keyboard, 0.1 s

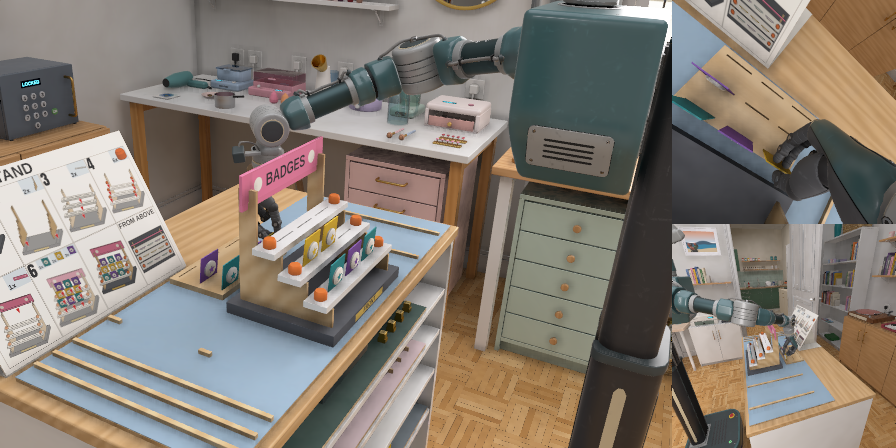R -108 553 1199, 48 84 -25, -74 54 39, 8, tips 15 35 124, 24 58 125, 6 58 125, -10 40 66, -21 39 59. Base. Camera 624, 2 40 92, 100 -4 0

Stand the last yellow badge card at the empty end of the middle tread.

> x7 index 1 -1 0 middle 0 -1 0
